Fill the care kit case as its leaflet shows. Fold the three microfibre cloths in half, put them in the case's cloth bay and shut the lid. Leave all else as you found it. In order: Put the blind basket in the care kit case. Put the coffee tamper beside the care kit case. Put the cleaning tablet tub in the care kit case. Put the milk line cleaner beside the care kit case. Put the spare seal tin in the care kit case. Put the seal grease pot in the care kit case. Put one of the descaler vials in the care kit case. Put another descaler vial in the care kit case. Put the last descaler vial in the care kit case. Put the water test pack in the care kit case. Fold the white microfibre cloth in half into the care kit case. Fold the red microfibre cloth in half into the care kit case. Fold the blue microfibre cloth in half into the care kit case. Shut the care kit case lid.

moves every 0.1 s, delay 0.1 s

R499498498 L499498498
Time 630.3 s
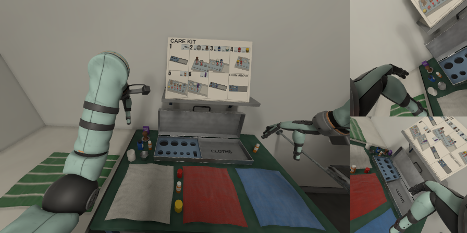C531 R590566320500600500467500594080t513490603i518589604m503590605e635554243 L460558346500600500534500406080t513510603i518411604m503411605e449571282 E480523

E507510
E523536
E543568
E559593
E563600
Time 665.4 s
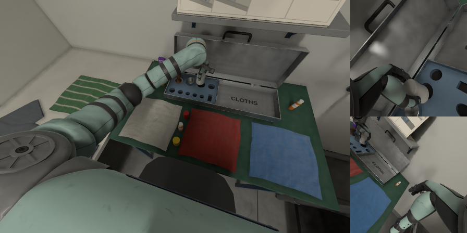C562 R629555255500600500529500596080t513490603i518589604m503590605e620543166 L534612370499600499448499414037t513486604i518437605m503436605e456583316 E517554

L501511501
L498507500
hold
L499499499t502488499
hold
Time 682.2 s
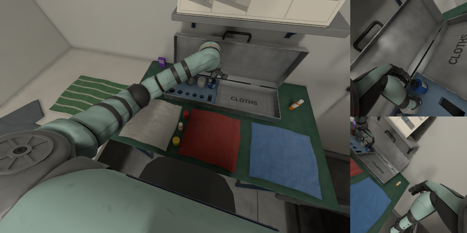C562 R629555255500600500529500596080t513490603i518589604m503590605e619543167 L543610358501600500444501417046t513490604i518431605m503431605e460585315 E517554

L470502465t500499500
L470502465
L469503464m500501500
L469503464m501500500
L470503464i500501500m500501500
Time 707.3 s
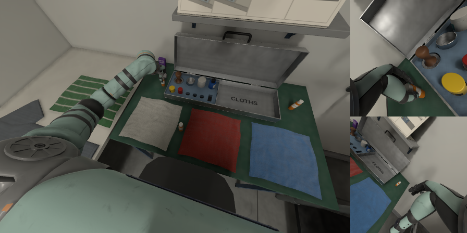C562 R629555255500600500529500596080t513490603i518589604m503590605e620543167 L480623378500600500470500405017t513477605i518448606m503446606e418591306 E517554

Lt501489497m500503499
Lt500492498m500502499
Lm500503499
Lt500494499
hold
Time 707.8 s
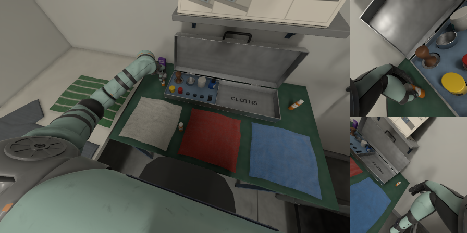C562 R629555255500600500529500596080t513490603i518589604m503590605e620543167 L480623378500600500470500405015t513475604i518448605m503446605e418591306 E517554

L499498499
L499492498
L498485497
L498477495
L499472493
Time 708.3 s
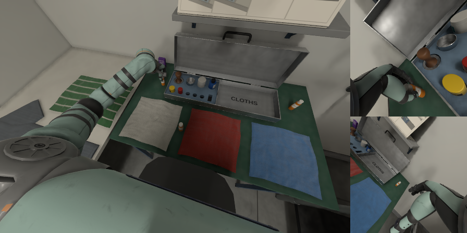C562 R629555255500600500529500596080t513490603i518589604m503590605e620543166 L479619377500600500470500405015t513475605i518448605m503446605e417589307 E517554

L502471491
L506474487
L515485481
L524495477
L529498478
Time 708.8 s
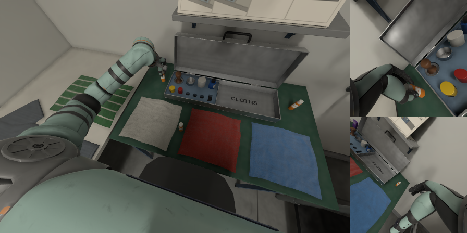C562 R629555255500600500529500596080t513490603i518589604m503590605e620543167 L483608371500600500470500405015t513475605i518448605m503446605e417587309 E517554

L531498480500501500500t501492498i499504499m501504499
L532499482500503500500t501491498i499505499
L533499485500503499500
L534498486500503499500
L534499486500504500500t500493498i500504499
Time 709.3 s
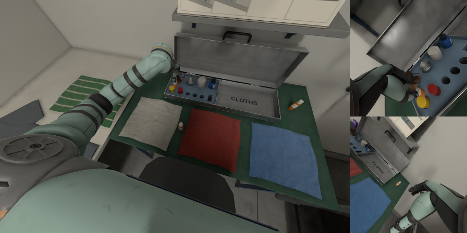C562 R629555255500600500529500596080t513490603i518589604m503590605e620543167 L503608360500600500467500406015t513475605i518448605m504446605e431589312 E517554

L530503488
L524508490500502499500t500494498
L513514494500502499500i500503499
L503517497m500503499
L498514499
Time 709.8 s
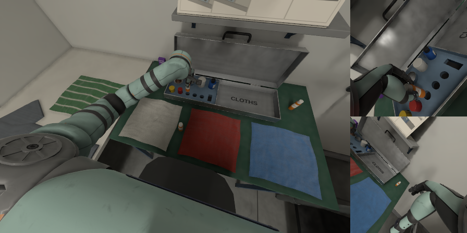C562 R629555255500600500529500596080t513490603i518589604m503590605e620543167 L515613355500600500463500407015t513475604i518448605m504446605e438592311 E517554

L498508500
hold
L499499499
hold
hold
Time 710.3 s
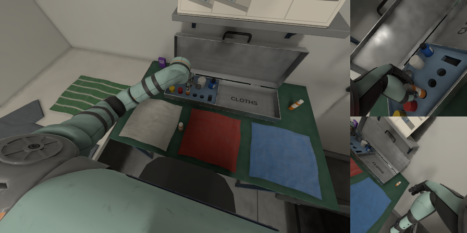C562 R629555255500600500529500596080t513490603i518589604m503590605e620543167 L515616355500600500463500407015t513475604i518448605m503446605e438593310 E517554

hold
hold
L499500500501500502500
L500501500501500503500
L500501499
L500500499
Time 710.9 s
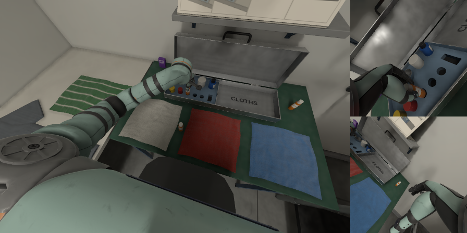C562 R629555255500600500529500596080t513490603i518589604m503590605e620543167 L515617355498600501463500407015t513475604i518448605m503446605e439593310 E517554

L499501499
L499502500
L499504500
L499505499
L499506499
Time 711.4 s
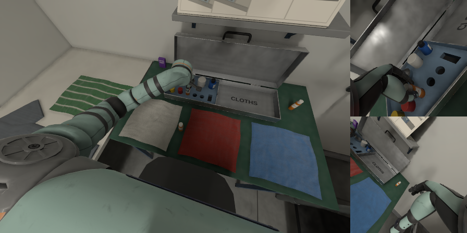C562 R629555255500600500529500596080t513490603i518589604m503590605e620543167 L516619355498600501463500407015t513475604i518448605m503446605e439594310 E517554

L498506499
L498503499
hold
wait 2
Lt501495499
Lt500498500i500501500m500501500
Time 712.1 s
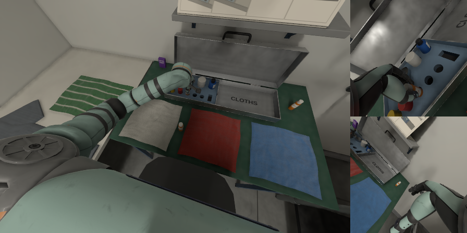C562 R629555255500600500529500596080t513490603i518589604m503590605e620543167 L515621355498600501463500407016t513476604i518448605m503446605e439595309 E517554

Lt500501500i500499500m500499500
Lt500501500i500498500m500498500
Lt500502500i500498500m500498500
Lt500502500i500497500m500497500
Lt500506500i500494500m500494500
Li500493500m500494500
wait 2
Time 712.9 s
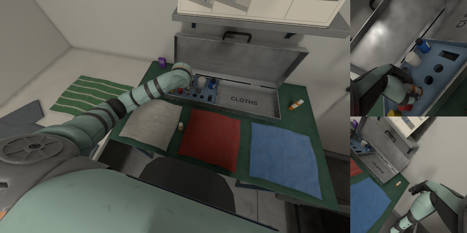C562 R629555255500600500529500596080t513490603i518589604m503590605e620543167 L515621355498600501463500407030t513482605i518440605m503439606e439595309 E517554

hold
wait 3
L499492500
L499485499
L498479497
L498476493t500501500i500499500m500499500
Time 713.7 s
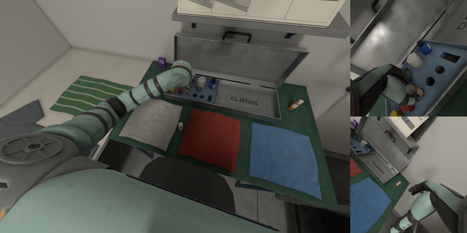C562 R629555255500600500529500596080t513490603i518589604m503590605e620543167 L515617355498600501463500407032t513483605i518439605m503438606e439593310 E517554

L495481481
L492490468t500502500
L491496460
L490499457i499499500
L490501456499501499500
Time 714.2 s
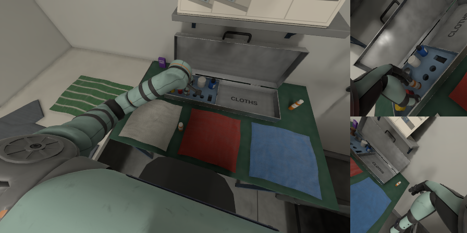C562 R629555255500600500529500596080t513490603i518589604m503590605e620543167 L512611340498600502463501407034t513484605i518438605m503437606e436598306 E517554

L490501456t500501500i500499500m500499500
L490501455i500499500e496514484
L490501456499500500500i500499500e498515483
L490501456t500501500
L490502457499501500500i500499500m500499500
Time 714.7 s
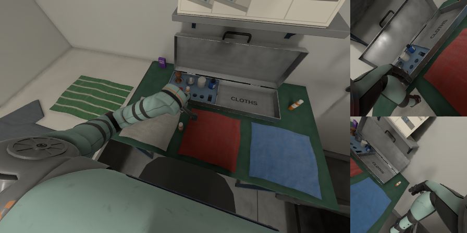C562 R629555255500600500529500596080t513490603i518589604m503590605e620543167 L507612317500600501462501408036t513485605i518436605m503436606e434607296 E517554

L492508466
L494516477
L496520489499500500500
L498520497
L499515499e489494506
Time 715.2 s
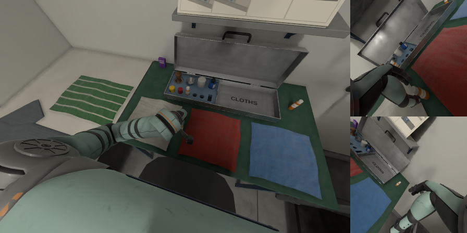C562 R629555255500600500529500596080t513490603i518589604m503590605e620543167 L504619304500600500461500408037t513486605i518436605m503435606e429610291 E517554

L499508499
hold
hold
L499499499
hold
L499499500t500497500i500502500m500503499
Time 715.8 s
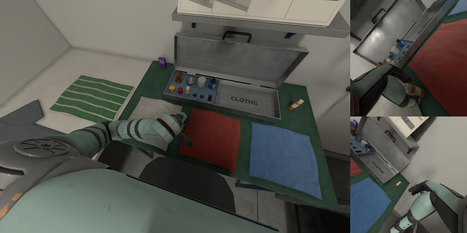C562 R629555255500600500529500596080t513490603i518589604m503590605e620543167 L505623304500600500461500408037t513486605i518436605m503435606e427608292 E517554

L499499500t500496500m500502499
Lt500492499i500505500m500503499
Lt500496500m500504500
Lt500496500i500505500
Lt500497500i500505500m500504500
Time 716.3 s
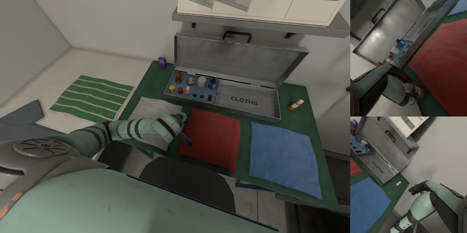C562 R629555255500600500529500596080t513490603i518589604m503590605e620543167 L505623304500600500461500408027t513480604i518440605m503439605e427608292 E517554

Lt500497500i500505500m500504500
Lt500496500i500505500m500504500
Li500505500m500504500
Lt500497500i500505500m500504500
Lt500501500i500501500m500505500
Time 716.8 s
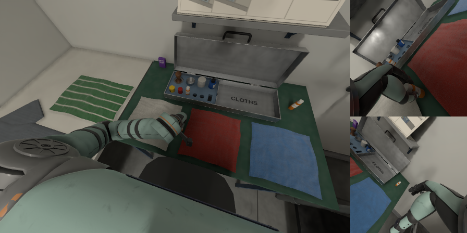C562 R629555255500600500529500596080t513490603i518589604m503590605e620543167 L505623304500600500461500408017t513476605i518447606m503445605e427608292 E517554

Lt500499500i500501500m500499500
Lt500494499i500503499m500500499
Lt500490497i500505498m500500499
Lt500492498
Lm500503500
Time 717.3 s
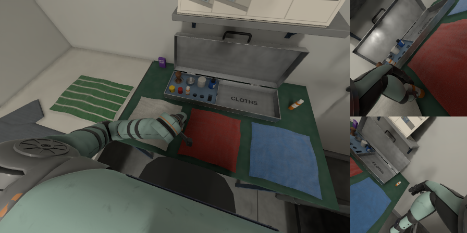C562 R629555255500600500529500596080t513490603i518589604m503590605e620543167 L505623304500600500461500408015t513475604i518448605m503445605e427608292 E517554

hold
hold
L500493502i499505499
L501487505
L503480508t501493498m501503498
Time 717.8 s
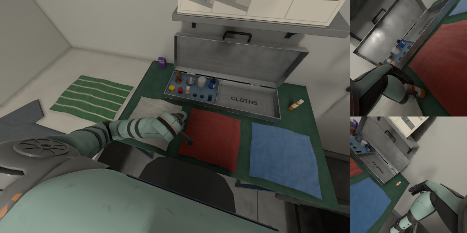C562 R629555255500600500529500596080t513490603i518589604m503590605e620543167 L505620305500600500461500408015t513475604i518448605m503446606e429609292 E517554

L505474511
L507475517
L509480522t501492498m500503499e516491515
L511488528501499500500e510486520
L512495533
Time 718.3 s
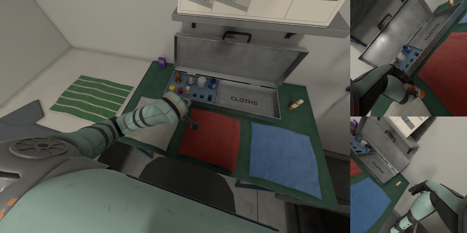C562 R629555255500600500529500596080t513490603i518589604m503590605e620543167 L510610316500600500461500408015t513475604i517448605m503446605e438606298 E517554

L513498536500498500500t501491498i500506498
L513498535
L514498535501499499500
L514499535501499499500
L513499535501499499500
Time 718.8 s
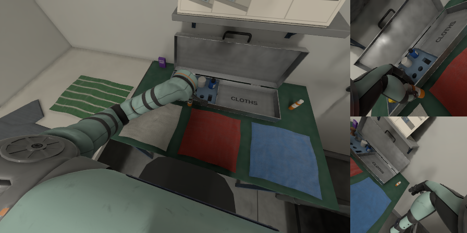C562 R629555255500600500529500596080t513490603i518589604m503590605e620543167 L517610334499600499464499407015t513475604i518449605m503446605e441599305 E517554

L513499535501499499500
L512500533501499499500
L511502529501499499500
L507508519
L502513508
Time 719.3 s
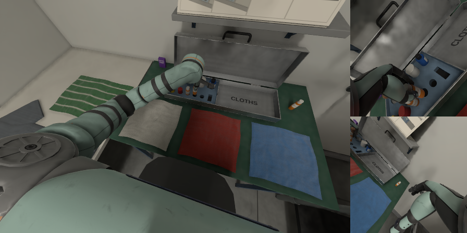C562 R629555255500600500529500596080t513490603i518589604m503590605e620543166 L525612351500600499465499406015t513475604i518449605m503446605e448592311 E517554

L499511501
L499507499
L499503499
hold
hold
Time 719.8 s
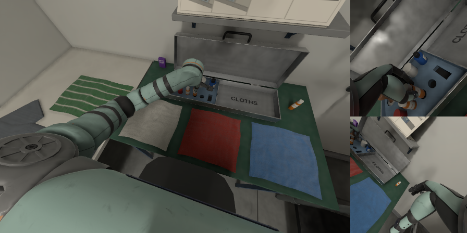C562 R629555255500600500529500596080t513490603i518589604m503590605e620543167 L525616352500600500465500406015t513475604i518449605m503446605e447593311 E517554

L499500500
L500501500500499501500
L500501499
L499501499
L499502499
L499502499
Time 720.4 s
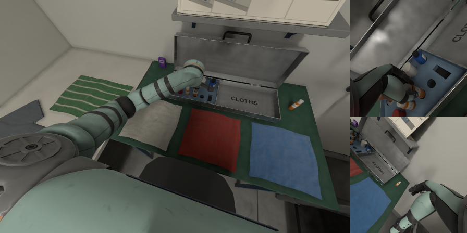C562 R629555255500600500529500596080t513490603i518589604m503590605e620543167 L525617352499600500466500406015t513475604i518449605m503446605e448594310 E517554

L498503500
L498505500
L499506499e498499501
L499506499
hold
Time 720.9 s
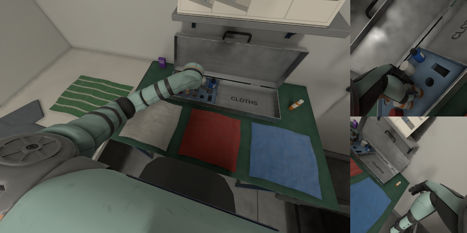C562 R629555255500600500529500596080t513490603i518589604m503590605e620543167 L525620352499600500466500406015t513475604i518449605m503446605e447594310 E517554

L499500499
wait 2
Lt501493498i500504499
Lt500498500i500501500m500501500
Lt500501500i500499500m500499500
Lt500501500i500499500m500498500
Lt500502500i500498500m500498500
Lt500502500i500497500m500497500
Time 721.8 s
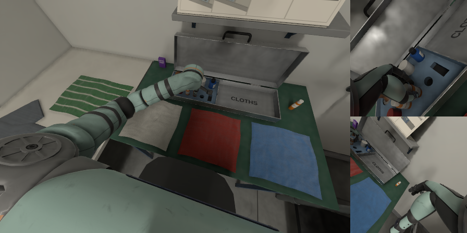C562 R629555255500600500529500596080t513490603i518589604m503590605e620543167 L525621352499600500466500406018t513476605i518447605m503444605e447594310 E517554

Lt500506500i500493500m500494500
Lt500506500i500492500
hold
Lt500503500
hold
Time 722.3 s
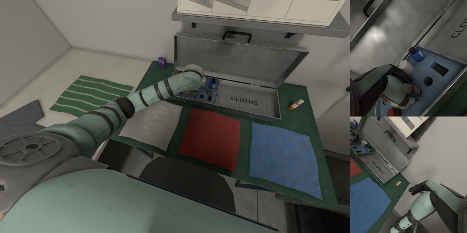C562 R629555255500600500529500596080t513490603i518589604m503590605e620543167 L525621352499600500466500406031t513483605i518439605m503438605e447594310 E517554

hold
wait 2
L499492500
L499484500
L498478499
L495474501i500499500
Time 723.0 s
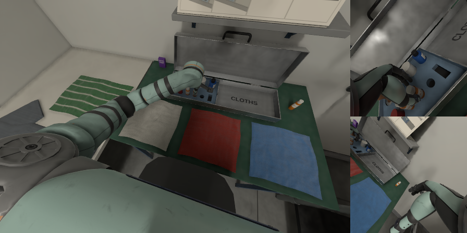C562 R629555255500600500529500596080t513490603i518589604m503590605e620543167 L525616352499600500466500406032t513483605i518438605m503438605e448593311 E517554

L487477506
L478484510m500499500
L470491514500499500500
L465496517500498500500t500501500
L464497517
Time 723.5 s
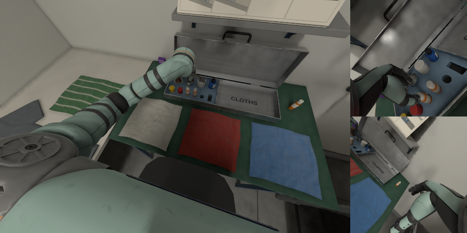C562 R629555255500600500529500596080t513490603i518589604m503590605e620543167 L513609359500600500467500405033t513484605i518437605m503437605e439590313 E517554

L464497517500499500500i500499500
L465497517500499500500
L465497517500498500500t500501500m500499500
L465497518
L465498519500499500500
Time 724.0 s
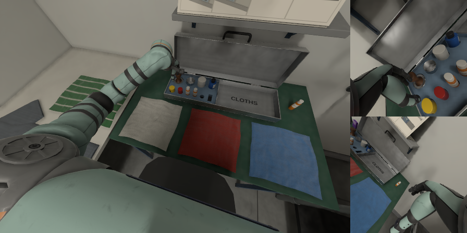C562 R629555255500600500529500596080t513490603i518589604m503590605e620543167 L494608369500600500469499405035t513485605i518437605m503437605e425588311 E517554

L469498523501499500500
L472499526
L475499529
L478499531
L478499532
